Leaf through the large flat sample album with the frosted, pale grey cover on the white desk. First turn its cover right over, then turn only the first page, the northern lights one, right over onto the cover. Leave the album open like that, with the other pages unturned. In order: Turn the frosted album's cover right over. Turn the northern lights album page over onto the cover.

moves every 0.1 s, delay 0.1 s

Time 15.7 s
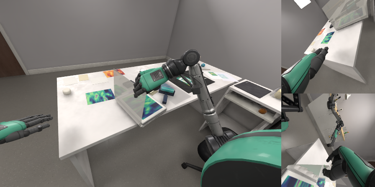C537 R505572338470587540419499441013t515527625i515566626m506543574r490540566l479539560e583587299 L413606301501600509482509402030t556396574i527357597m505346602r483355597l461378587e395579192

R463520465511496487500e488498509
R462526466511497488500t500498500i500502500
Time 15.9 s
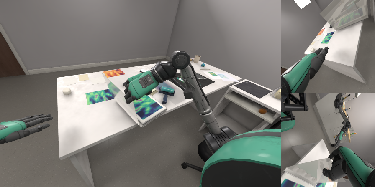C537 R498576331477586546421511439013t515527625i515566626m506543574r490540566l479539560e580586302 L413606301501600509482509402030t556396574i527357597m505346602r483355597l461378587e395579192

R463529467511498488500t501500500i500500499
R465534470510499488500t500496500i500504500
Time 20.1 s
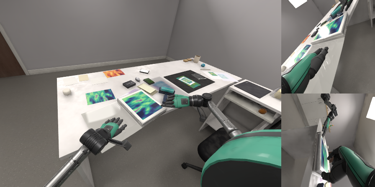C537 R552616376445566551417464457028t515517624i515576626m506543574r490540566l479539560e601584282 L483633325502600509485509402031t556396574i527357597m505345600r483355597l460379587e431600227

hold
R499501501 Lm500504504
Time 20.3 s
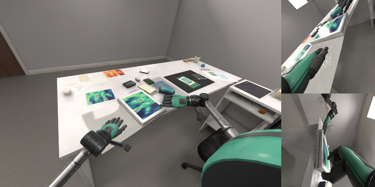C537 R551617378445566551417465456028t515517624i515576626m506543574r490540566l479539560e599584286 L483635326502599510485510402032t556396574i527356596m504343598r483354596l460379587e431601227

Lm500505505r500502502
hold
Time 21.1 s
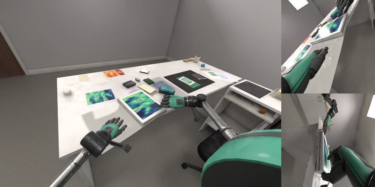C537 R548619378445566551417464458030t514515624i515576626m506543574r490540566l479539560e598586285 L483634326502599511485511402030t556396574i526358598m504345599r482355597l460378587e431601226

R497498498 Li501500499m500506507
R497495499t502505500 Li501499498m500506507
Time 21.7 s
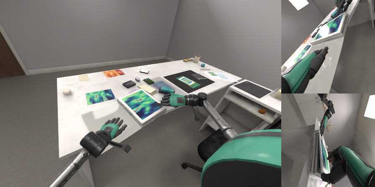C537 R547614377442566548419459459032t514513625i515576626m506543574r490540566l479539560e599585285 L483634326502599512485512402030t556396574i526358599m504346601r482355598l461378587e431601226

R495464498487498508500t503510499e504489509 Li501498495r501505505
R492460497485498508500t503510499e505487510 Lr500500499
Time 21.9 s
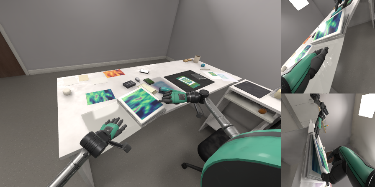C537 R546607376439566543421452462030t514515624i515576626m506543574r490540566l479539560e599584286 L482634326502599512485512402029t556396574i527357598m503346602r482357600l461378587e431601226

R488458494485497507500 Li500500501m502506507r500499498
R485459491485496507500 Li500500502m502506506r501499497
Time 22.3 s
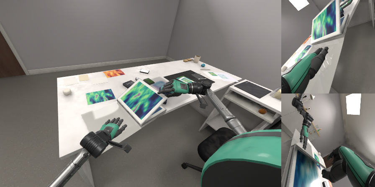C537 R540589372430567524429436471022t517523624i515576626m506543574r490540566l479539560e601579290 L483634326502599512485512402030t556396574i527356596m504346601r483357600l461378587e431601226

R478471484492497499500e507491500 Lm502507507r500499497
R476477482495497496500t499497500e508490499 Lr500499496
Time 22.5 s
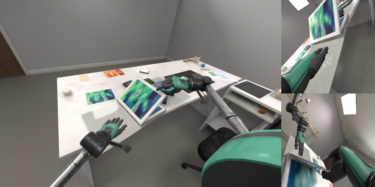C537 R537584369429568519429435473026t516519624i515576626m506543574r490540566l479539560e601578290 L483634326502599512485512402030t556396574i527356596m504346601r482356599l461378587e431601226

R477484482499497494500e508490499 Lr500498495
R480490484501497492500 Lr500499495
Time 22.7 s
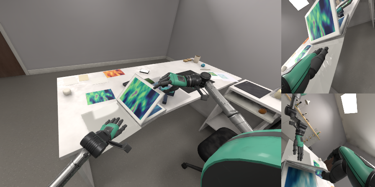C537 R532580365432571516427436473027t515518624i515576626m506543574r490540566l479539560e603576290 L483634326502599512485512402030t556396574i527356596m504346601r482355598l461378587e431601226

R487495490502498494500 Lm503508508r500499499
Lm503508509r500499501
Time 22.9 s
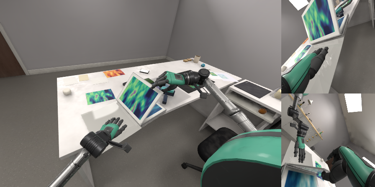C537 R528578362436575515424441471028t515517624i515576626m506543574r490540566l479539560e604574290 L483634326502599512485512402031t556396574i527356597m504345600r482355594l461378587e431601226

Lr500499501
Lr500501503
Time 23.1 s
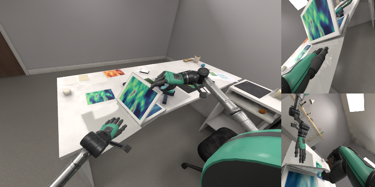C537 R528578362436576516424442470028t515517624i515576626m506543574r490540566l479539560e605573290 L483634326502599512485512402031t556396574i527356596m504345600r482353595l461378587e431601226

Lm502509510
Lm502510510
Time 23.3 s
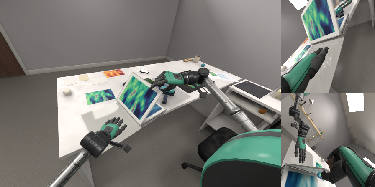C537 R528578362436575516424442470028t515517624i515576626m506543574r490540566l479539560e605573290 L483634326502599512485512402031t556396574i527356596m504345600r482354596l461378587e431601226

R496498496502499497500t500501500i500499500 L498494498
R487495486506497492500t501509499i501492499l500500499 L496474496m502510510
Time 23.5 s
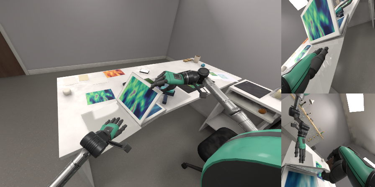C537 R528578361437576516424443470028t515517624i515576626m506543574r490540566l479539560e605573290 L483634325502599511485511402030t556396574i527356597m505347602r482355597l461378587e431601226

R480493478510495487500t501518497i502483497m500500497r500500497l500500498 L486461493m501508509e485490507
R476493474512495485500t502529492i503472492l501500497 L472461489m499499500
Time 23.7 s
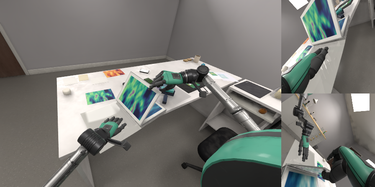C537 R524577357443580519420452464015t515526623i516568624m506543573r490540565l479539559e606571289 L481626324502600510485510402026t556396574i527356597m506354610r482355598l461378587e428599227

R475494474513495485500t502526492i503476492m500500497r500500497 L458470486m498494494
R474496475513494486500t502520493i503481493m500500497r500500497l501501497e507477506 L451479485
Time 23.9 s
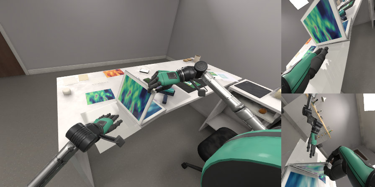C537 R520576353450583524417462459000t516539620i517555621m506543571r490540563l479539557e607569290 L475621322502600509485509402027t556396574i527356597m506353609r482355598l461378587e426598227

R474498476512493486500t502509497i502491497m500500497r500500497 L448483485m499495494
R473500476512494486500t501504500i500495499m500500497r500500497l500500498 L448485484
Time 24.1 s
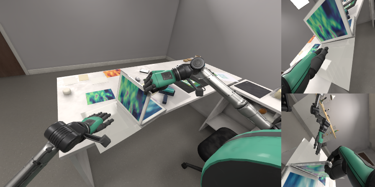C537 R514574348459586531416477450000t516540620i518555622m506543569r490540561l479540555e609561292 L462616318502600509485509402029t556396574i527356597m504348604r482355598l461378587e416595220

R472502476511494487500t501499501i499499500m500500497r500500497l500500498 L451486485
R474505476510495488500t501496502i499502501m500500497l500500498e500445514 L458489487
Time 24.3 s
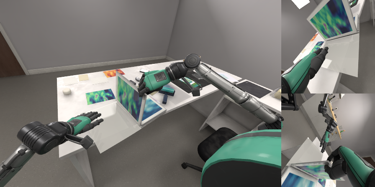C537 R508574343466587536417490446000t515539621i517556623m506543567r491540559l479540554e610553295 L452613315502600509485509402030t556396574i527356597m504347602r482355598l461378587e411593215

R476506478508496490500t501497502i499500501m500500497r500501498l500501498e498424511 L464490489
R475510477508497490500t500500501m500500499r500501500l500500499e487412510 L463491488
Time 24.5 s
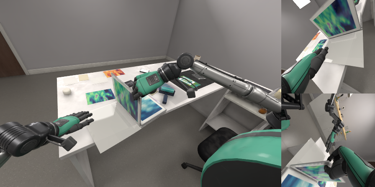C537 R505575339470587540418498443000t516537622i517556623m506543565r491540558l479540553e610547296 L446612313502600509484509402030t556396574i527356597m504347602r482355598l461378587e409592213

R469517474509497488500t499502499i500499500m500500502r500500501l500500501 L457490485
R463524469510497487500t499503498m500500502 L452490484
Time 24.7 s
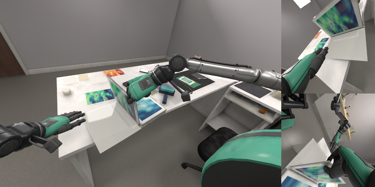C537 R500578335476586545419508442000t516537623i516556624m507543565r491540558l479540552e608528298 L438610311502600509485509402030t556396574i527356597m504346602r482355598l460378586e405590209

R461529468511498487500t500501499i501500499e429425518 L450491483
R464533470511499487500t500501499i500499499e420444517 L450492483l500499498
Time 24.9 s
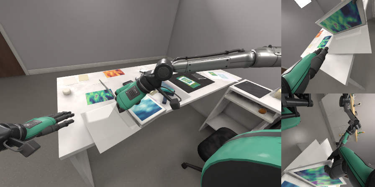C537 R493583329484585551421520442000t515538622i516557624m507543566r491540559l479540553e597510302 L428608308502600509484509402030t556396574i527356597m504346602r482355598l460378586e401587204

R467539473510499488500i500500499e418470520 L450492483
R471544475509499490500t500497500i500503500e428502527 L455494485
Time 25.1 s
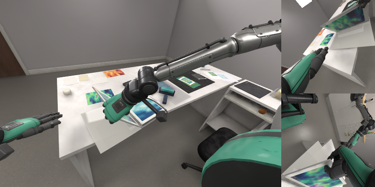C537 R485592322494581558425536444000t515538621i516557623m507543566r491540559l479540553e572495308 L416606303502600509484509402030t556396574i527356597m504346602r482355598l461379587e397581196

R475547480508499492500t500485502i499513501m500500502r500500502l500500502e444530534 L473497491l499498497
R480545484507500494500t500488502i499510501l501499502e459546534 L491499497
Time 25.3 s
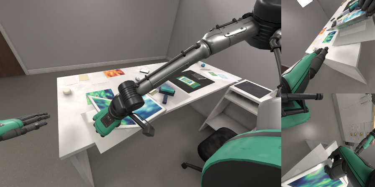C537 R480602318499578563429544445004t515534622i516562623m507543567r491540559l479540554e560500315 L409605301502600509484509402030t556396574i527356597m504346602r482355598l461379588e396579192

R487539488505500496500t500487502i499512502m500500505r500500503l500499504e475550528
R492531491503500498500t500495501i499505501m500500505r499501503e487544520
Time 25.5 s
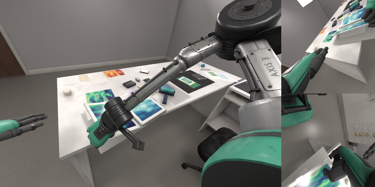C537 R477610315502575566431549447016t515525623i516570624m507543569r491540561l479539556e553509320 L409605301502600508484509402030t556396574i527356597m504346602r482355598l460379588e395579192

R496521491t500493501i499507501m500500504r499501503l500500503e495535513
R498512488i500505500m500500503r500500502e499526508
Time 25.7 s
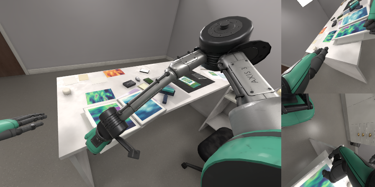C537 R476615313503575566431550447022t515522624i515573625m507543573r490540563l478539558e552517323 L409605301502600508485509402030t556396574i527356597m504346602r482355598l460379588e395579192

R498505484t500496500r500500502e495516504
R497501484r500500502l500500501
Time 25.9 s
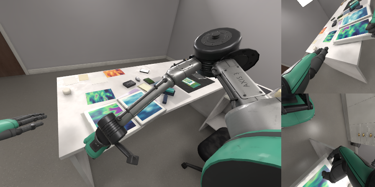C537 R476616311503575566431550447026t515519624i515576625m507543574r490540564l479539559e552519324 L409605301502600508485509402030t556396574i527356597m504346602r482355598l460379588e395579192

R498500490i500499500
R500500496
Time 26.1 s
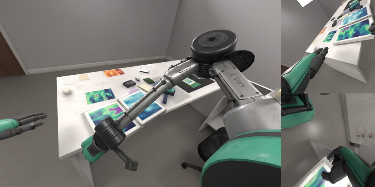C537 R475616307503575567431549447027t515518624i515577625m507543574r490540566l478539559e550520324 L409605301502600508485509402030t556396574i527356597m504346602r482355598l460379588e395579192

hold
hold
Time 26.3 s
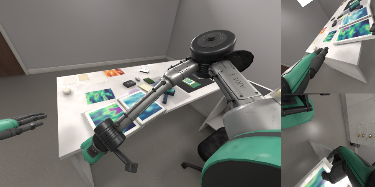C537 R475616307503575567431549447027t515518624i515576625m507543574r490540566l478539560e550520324 L409605301502600508485509402030t556396574i527356597m504346602r482355598l460379587e395579192

R501482497499500502500t501496500i500503500
R502464495498500503500
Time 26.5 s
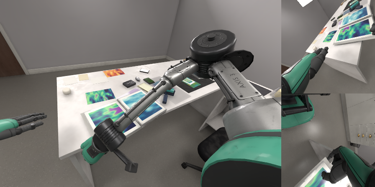C537 R475616307503575566431549447027t515518624i515576625m507543574r490540566l478539560e550520324 L409605301502600508485509402030t556396574i527356597m504346602r482355598l460379587e395579192

R502452497497501503500t500493500i500507500
R501451500496501503500t500498500i500503500e529479490
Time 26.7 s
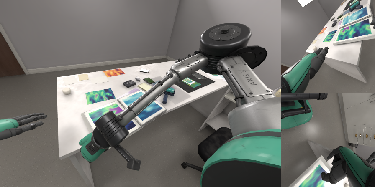C537 R476604306500576565429546446033t515514624i515580625m507543574r490540566l478539560e556514322 L409605301502600508485509402030t556396574i527356597m504346602r482355598l460379587e395579192

R499452503496501502500t500494500i500506500e526483490
R497455505497501501500t500498500i500502500e521485491
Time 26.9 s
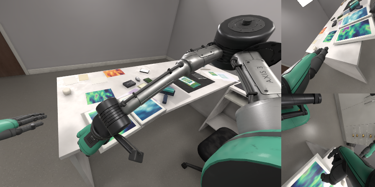C537 R475597306499578563428543446035t515512624i515582625m507543574r490540566l478539560e559512321 L409605301502600508485509402030t556396574i527356597m504346602r482355598l460379587e395579192

R496459507497501501500t500493500i500507500
R495464508497501500500t500493500i500507500
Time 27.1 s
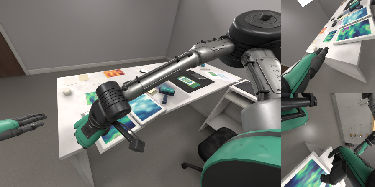C537 R474587307499579561427541445040t515509624i515585625m507543574r490540566l478539560e565508318 L409605301502600508485508402030t556396574i527356597m504346602r482355598l460379587e395579192

R497477506
Ri500502500
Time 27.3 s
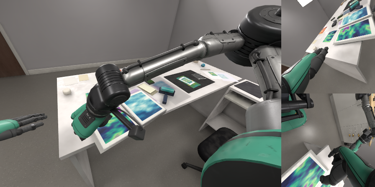C537 R474582309499580560427540445047t515505624i515590625m507543574r490540566l478539560e567507317 L409605301502600508485508402030t556396574i527356597m504346602r482355598l460378587e395579192

R500499500500500500500
hold
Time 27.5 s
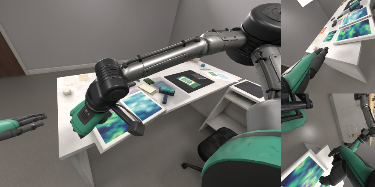C537 R474581309499580560427540445049t515503624i515591625m507543574r490540566l478539560e567506317 L409605301502600508485509402030t556396574i527356597m504346602r482355598l460378587e395579192

hold
hold
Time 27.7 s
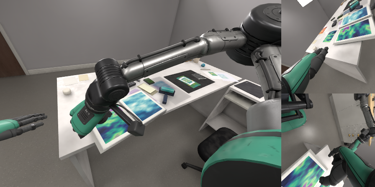C537 R474581309499580559427540445049t515503624i515591625m507543574r490540566l478539560e567506317 L409605301502600508485509402030t556396574i527356597m504346602r482355598l460378587e395579192

hold
hold
